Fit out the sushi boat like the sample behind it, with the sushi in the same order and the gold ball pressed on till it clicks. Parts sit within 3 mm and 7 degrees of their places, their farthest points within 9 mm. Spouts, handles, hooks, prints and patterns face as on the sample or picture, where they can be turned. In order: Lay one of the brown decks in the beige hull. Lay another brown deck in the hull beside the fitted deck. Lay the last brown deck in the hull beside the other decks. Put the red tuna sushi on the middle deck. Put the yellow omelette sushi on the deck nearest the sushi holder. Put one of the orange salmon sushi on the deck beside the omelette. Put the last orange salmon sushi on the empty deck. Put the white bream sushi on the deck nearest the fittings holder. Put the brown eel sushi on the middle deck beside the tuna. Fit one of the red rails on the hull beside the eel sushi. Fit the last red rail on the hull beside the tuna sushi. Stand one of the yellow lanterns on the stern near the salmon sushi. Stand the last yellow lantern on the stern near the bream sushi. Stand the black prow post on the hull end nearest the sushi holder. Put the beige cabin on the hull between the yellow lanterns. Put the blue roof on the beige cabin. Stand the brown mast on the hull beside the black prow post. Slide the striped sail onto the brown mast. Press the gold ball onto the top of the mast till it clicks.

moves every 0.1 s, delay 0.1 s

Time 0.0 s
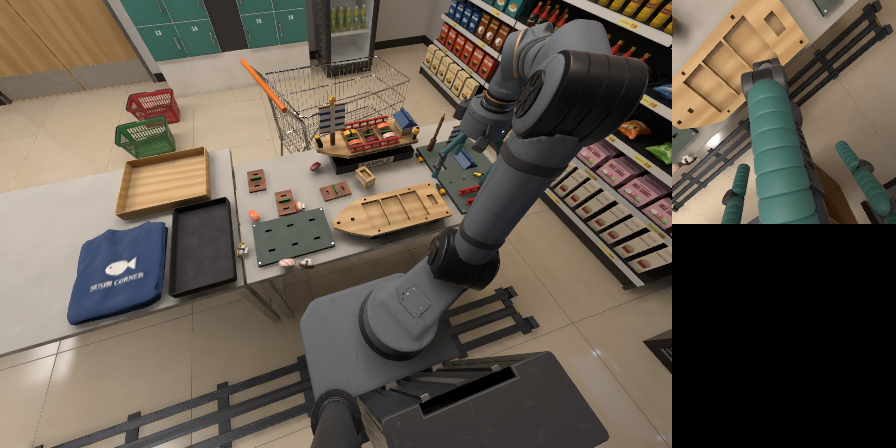C558 R584625372499600500596501530128e567540317

hold
B500505500
B500517500
B500533500
B500546500
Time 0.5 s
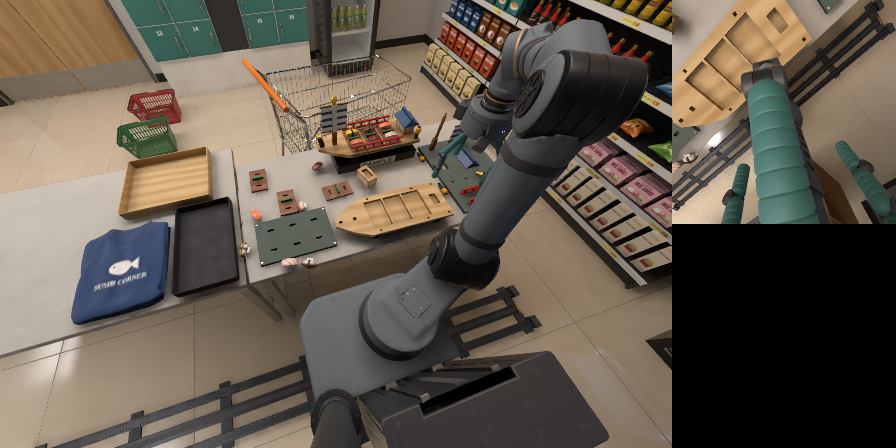C558 R584626372499600500595501530128e566540317

B501552500
B501552500
B500545499
B500532499
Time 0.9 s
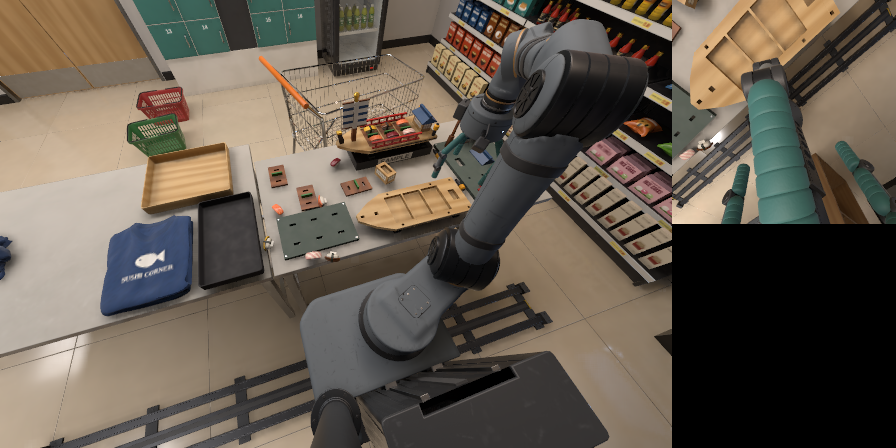C558 R585625372500600500596500530128e568540317

B500515500
hold
hold
hold
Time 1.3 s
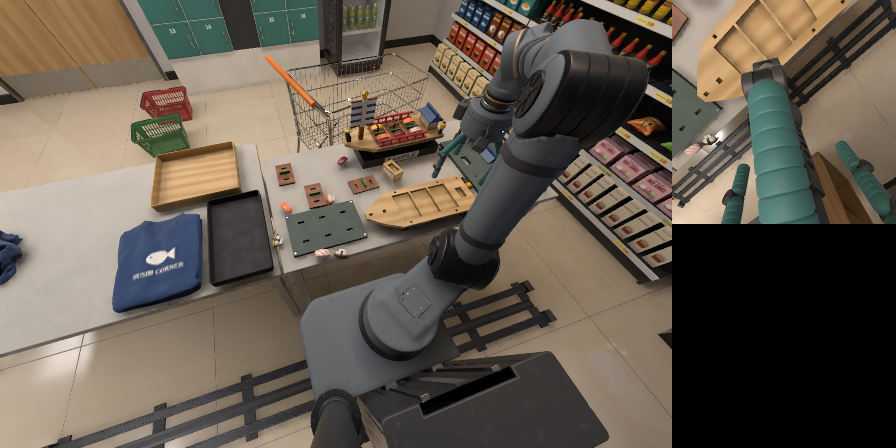C558 R584625372499600500596501530128e566540317

hold
hold
hold
hold
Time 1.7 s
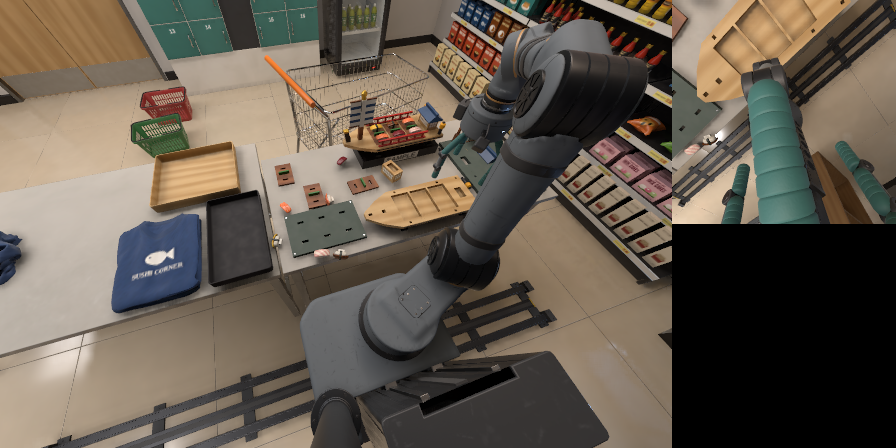C558 R584625372499600500596501530128e567540317

R500501500
R499505500e500505500
R500512500e500513500
R501519500e500519500
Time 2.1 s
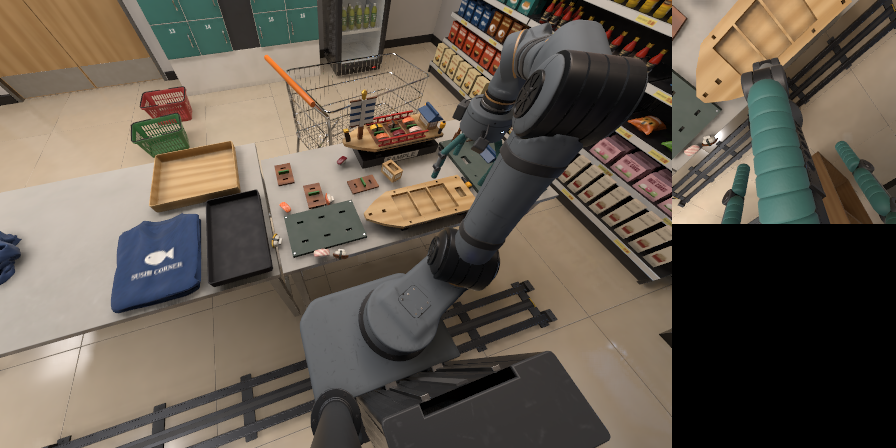C558 R584625372499600500596501530128e567539317

R500524500e500521500
R500526500e500521501
R500524500e500521501
R500520500e500521500
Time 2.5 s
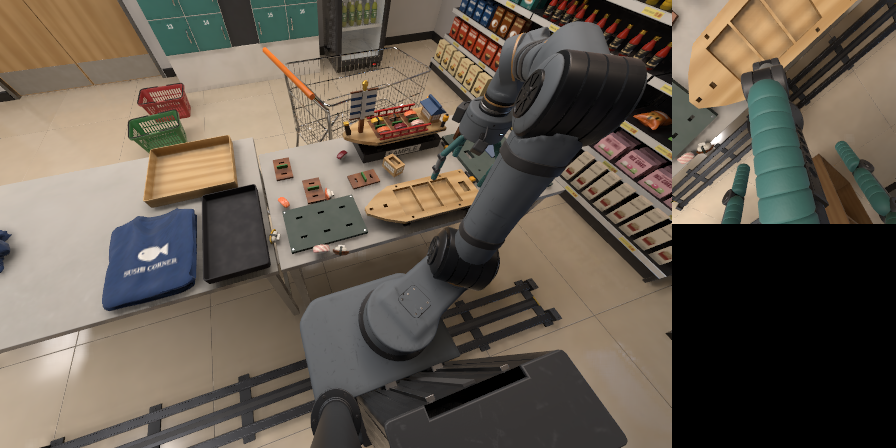C558 R584627372499600500596501530128e567539318

R500520500e500521499
R500520500e500521499
R500520500e500521500
R500520500e500521500
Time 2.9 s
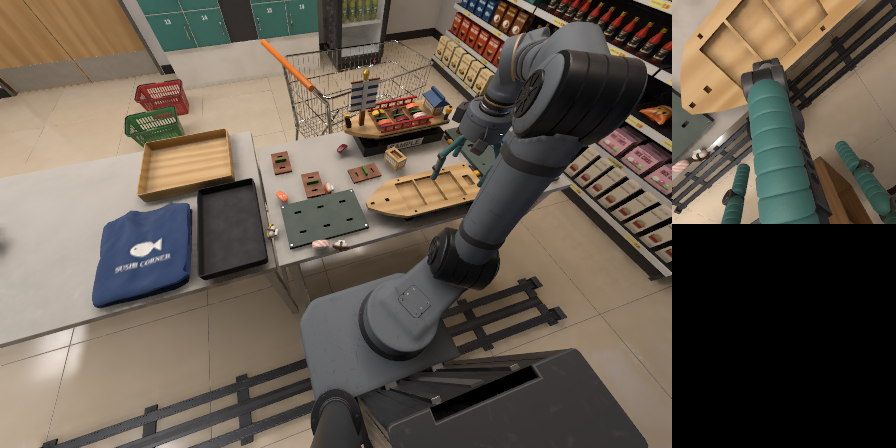C558 R584627372499600500596501530128e567539317

R500518500e500521499
R500511500e500517499
hold
hold
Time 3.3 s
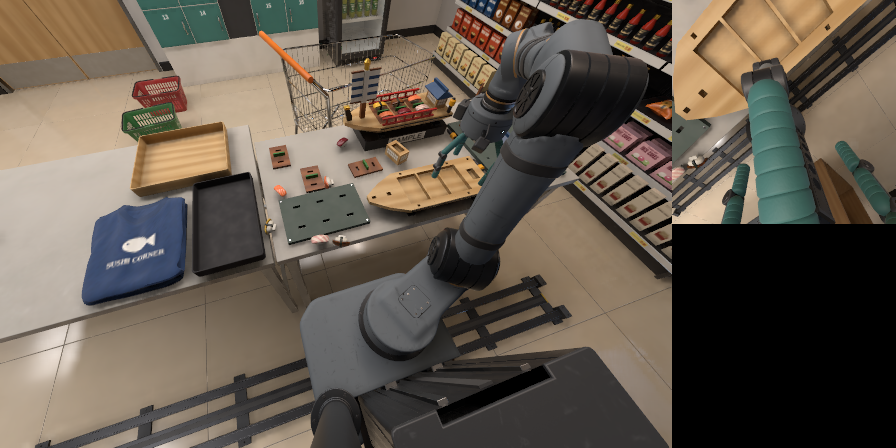C558 R584625372499600500596501530128e567540317

R500501500
hold
hold
R492496508500504500460
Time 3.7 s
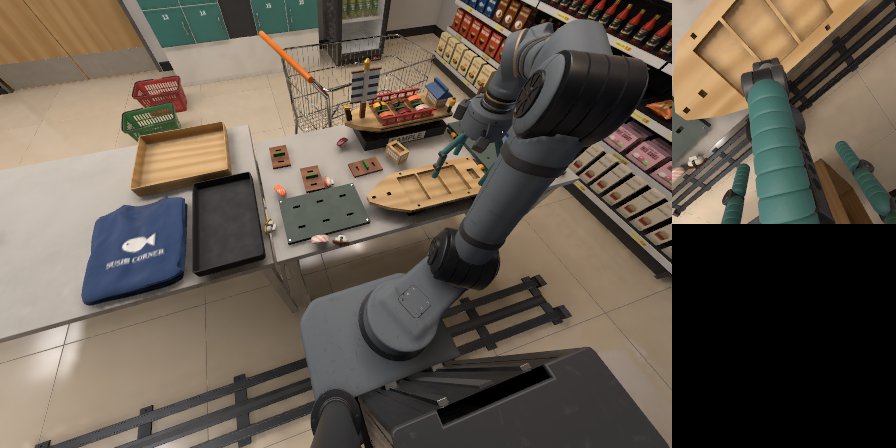C558 R584625372499600500596501530128e567540317

R484493517500508500460
R475500528500513500460
R468510536500516500460
R464514540500518500460
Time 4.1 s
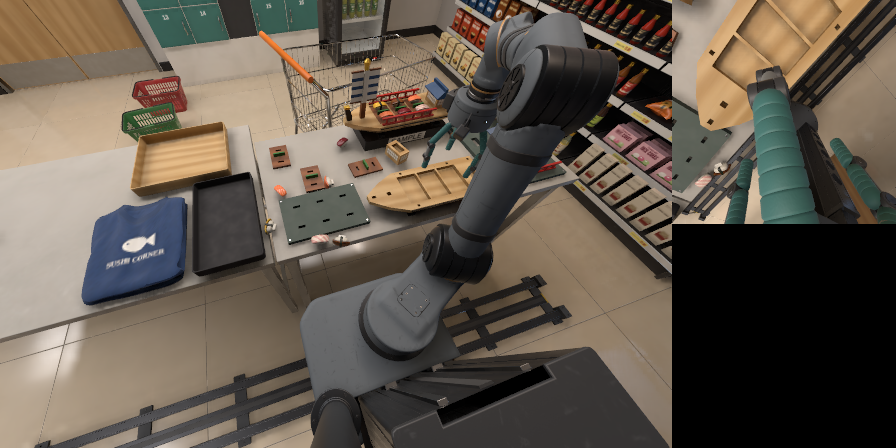C558 R572626385499600499600501508103e563542327

R464515540500518500460
R465515539501518500460
R465514540501518500460
R465514540501518500460
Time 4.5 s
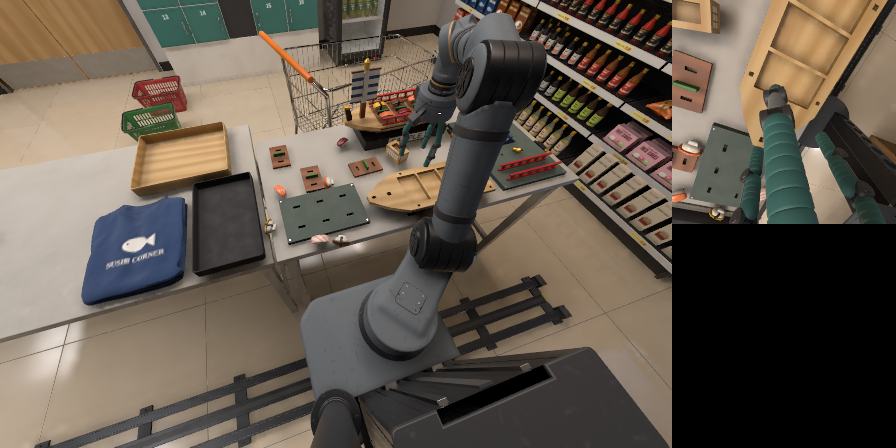C558 R559632400499600499599501483072e555548344

R464515540501518500466
R465518538501518500500
R467522537502517500500
R470528535502515500500
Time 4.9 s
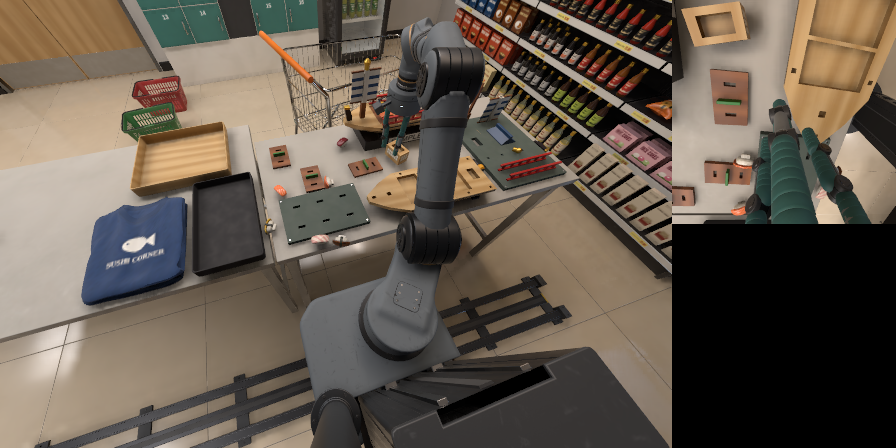C558 R543640417499600499590500457037e545557360

R473533532501514500500
R477535526501512500500
R482535521502509500500
R487534516502507500500
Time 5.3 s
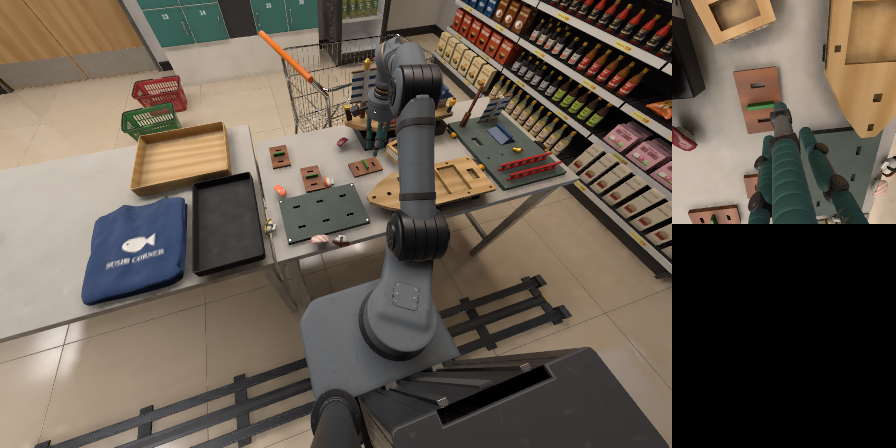C558 R532656429499600499580500440038e537570372

R490533514501506500500
R491530512501505500500
R493525509501503500500
R497513504501502500500
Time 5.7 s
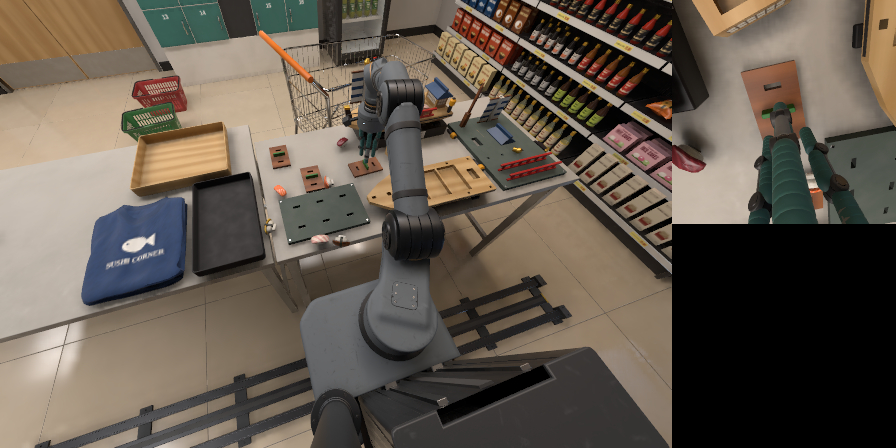C558 R528668433500600499576499435038e534579378

R500504502
hold
hold
hold
R501509500
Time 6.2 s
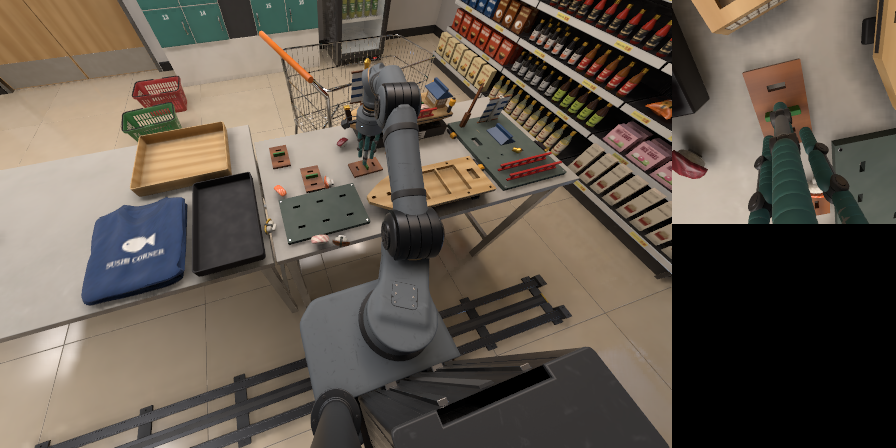C558 R528669434500600499576500435038e534579378

R501519500501499500500
R501521499e504508501
R500515500
R500508500
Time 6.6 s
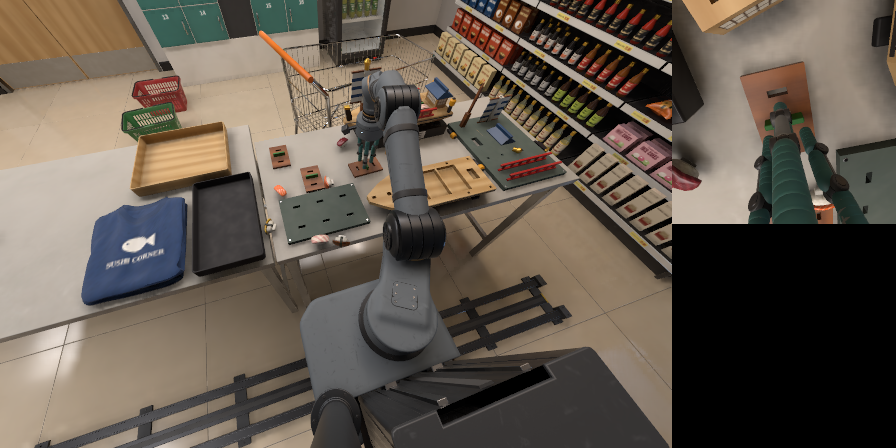C558 R529676434500600500576500435038e535583379

hold
hold
R500500500500500500462
hold
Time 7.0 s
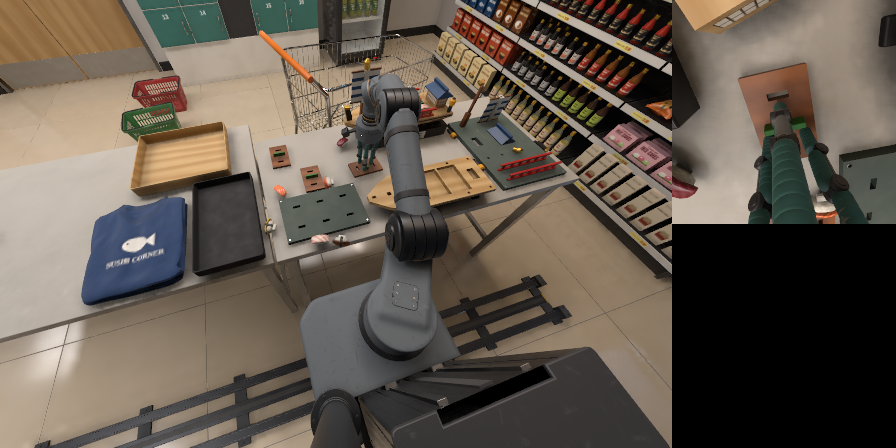C558 R529677434500600500576500435037e534583379

R500500500
hold
hold
hold
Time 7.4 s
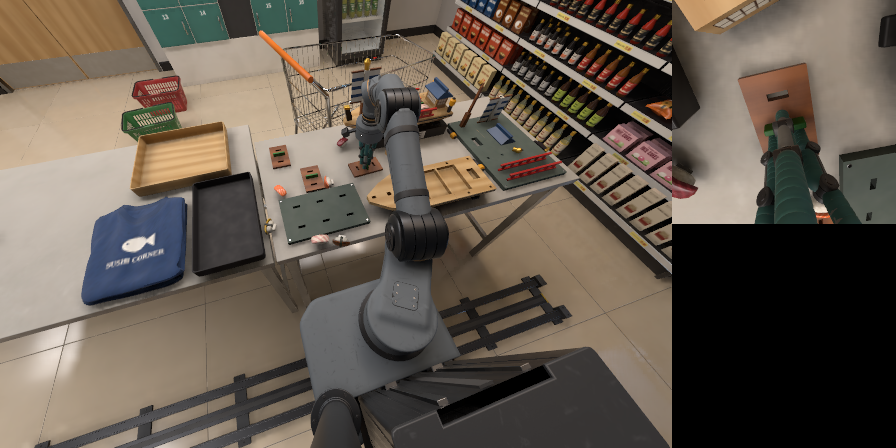C558 R529677434500600500576500435015e535583379

hold
hold
hold
hold
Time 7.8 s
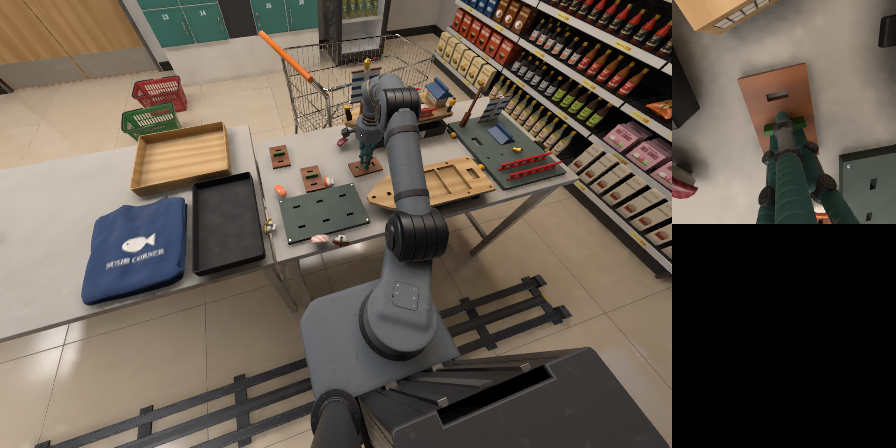C558 R529677434500600500576500435014e535583379

R500498500
R500493500
R500487500
R500485500
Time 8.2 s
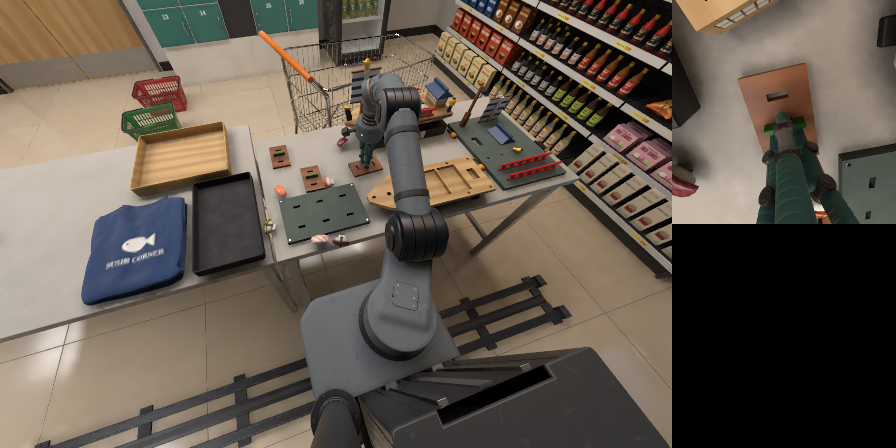C558 R529674434500600500576501435014e535581378

R500487500
R500492500
hold
hold
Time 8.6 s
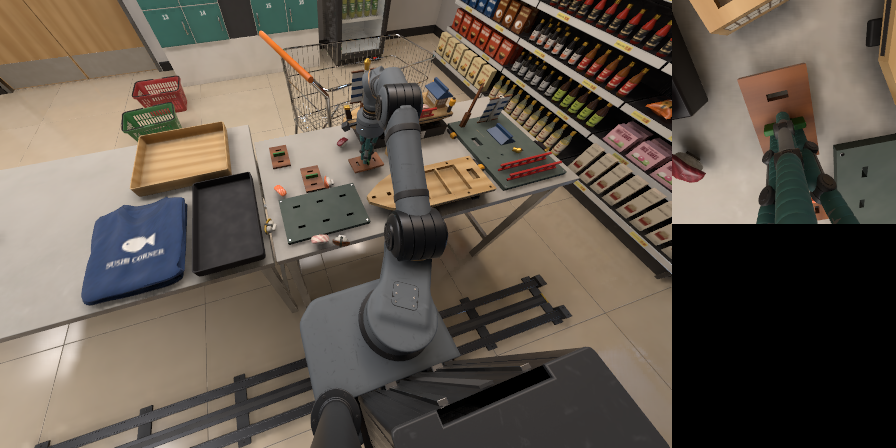C558 R529670434500600500576500435014e534580378

hold
R489491503500497500500
R479481504500494500500
R477476495500489500500
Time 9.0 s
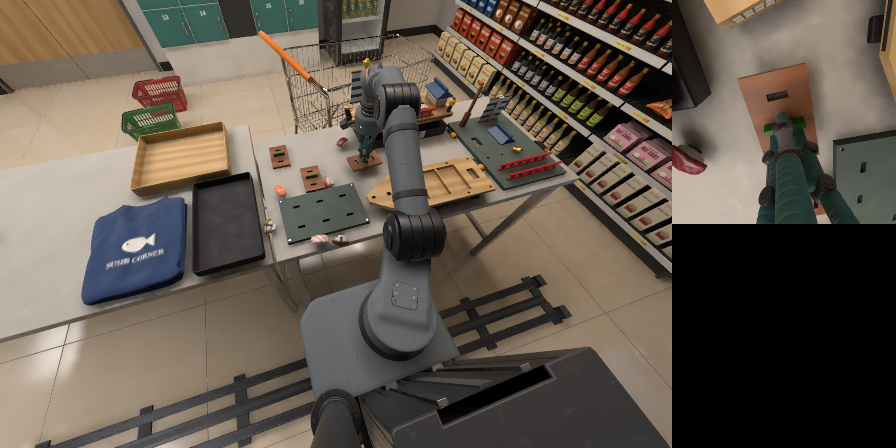C558 R524666435499600500579501439014e531579378

R483476483500484500500
R496479469500482500500
R508486460499482500500
R514490455499482501500
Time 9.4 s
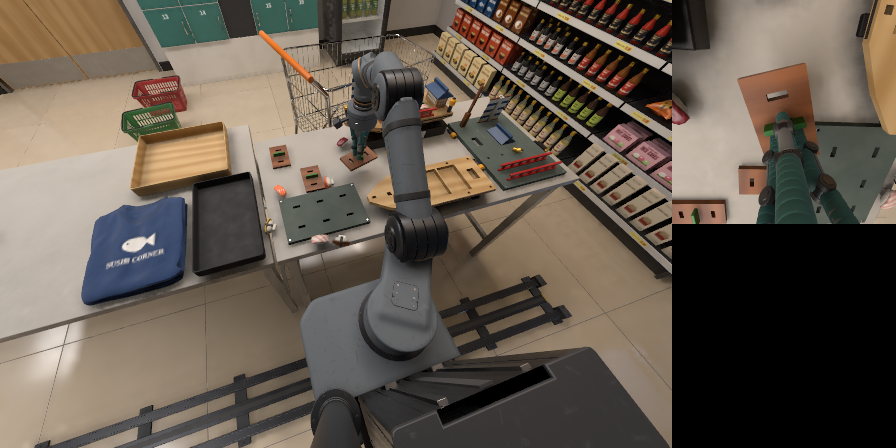C558 R521658423500600501592501461014e532565368

R515490454498482500500
R516490455498481500500
R516492458498481500500
R518494465499482500500
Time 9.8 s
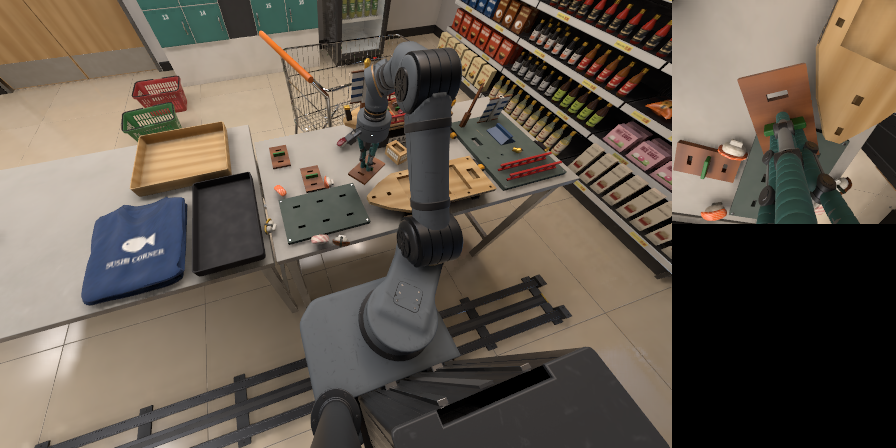C558 R528654403499600501599501489014e540552352

R520496473499482500500
R522498481498482500500e518495486
R524500488499482500500
R527502495499482500500
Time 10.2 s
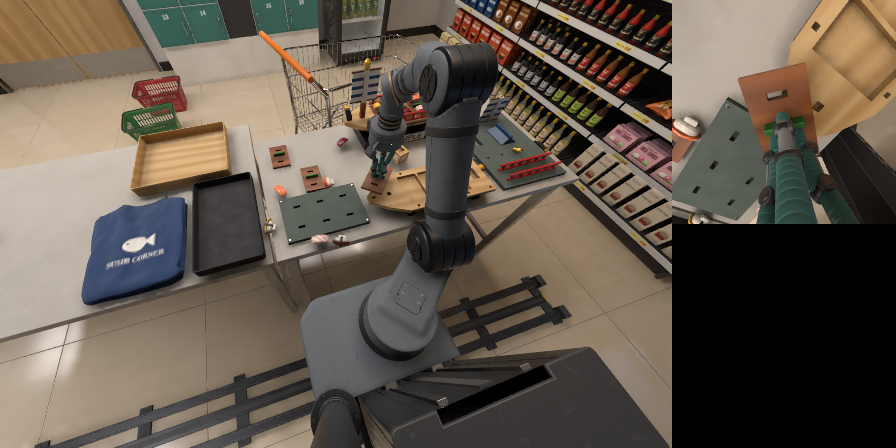C558 R538653394499600500598501517014e547549345

R527502500499482500500
R528503504500482500500
R529504506500482499500
R530505506500482499500
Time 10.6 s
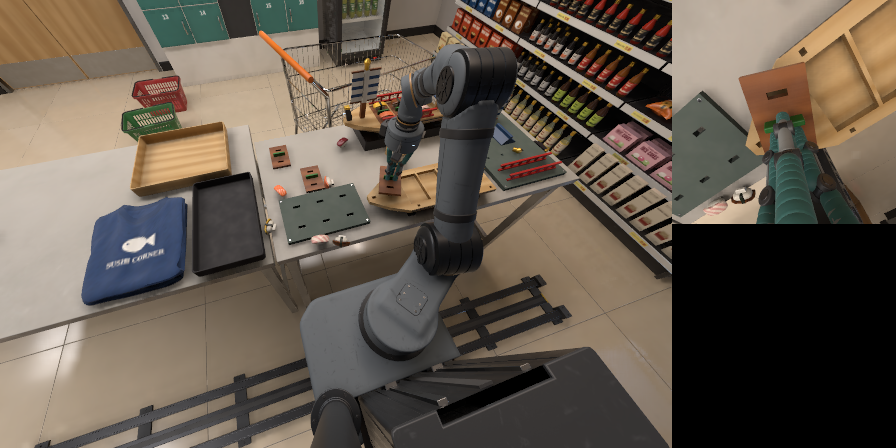C558 R552655396499600499588501547014e554551346

R530506505501481500500
R531509501501482500500
R532511495501484500500
R528512492501487500500
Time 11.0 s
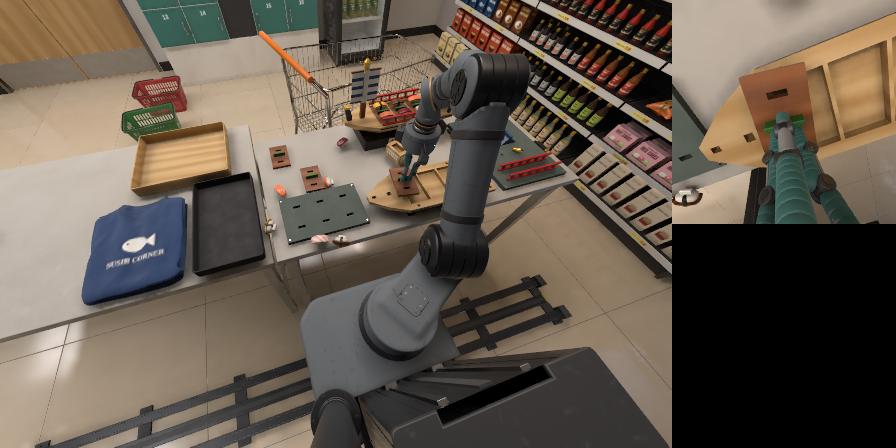C558 R564658396499600500575501566014e561553346

R522511490500491500500
R511506493500495500500
R503502498
R500501500500500499500
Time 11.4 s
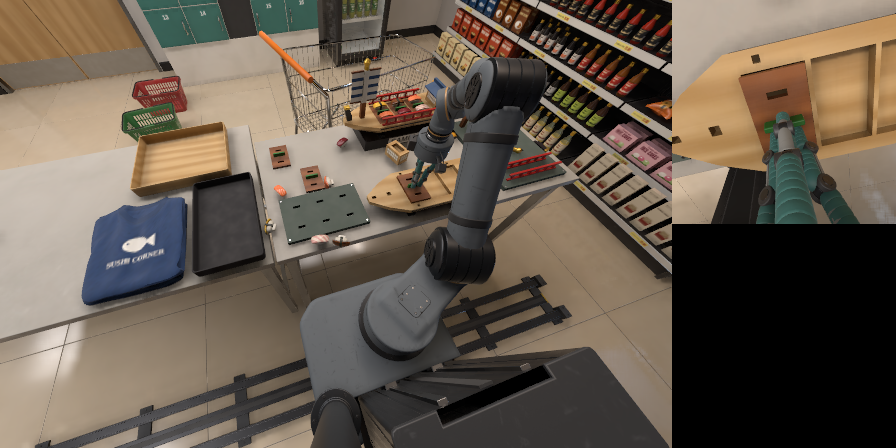C558 R570661393498600501569501573014e565554345

hold
hold
hold
R500500500498500498500
R500501501497500497500
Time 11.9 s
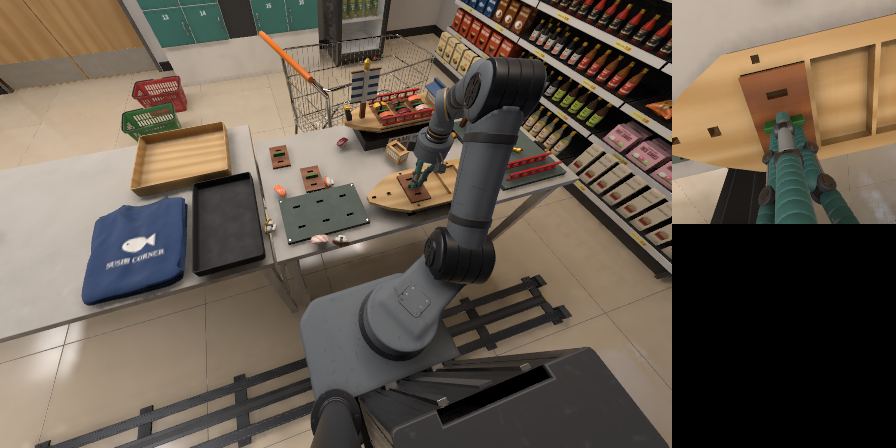C558 R570661393499600500569500572014e565554346

R500503501
R500504501
R500504500
R500504500
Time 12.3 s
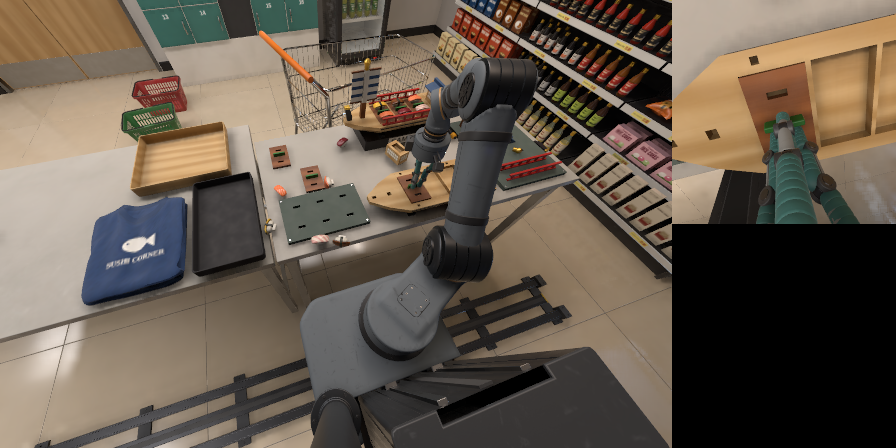C558 R570663394502600498569501572014e564555348

R500504500
R500504500
R500505500
R500506500
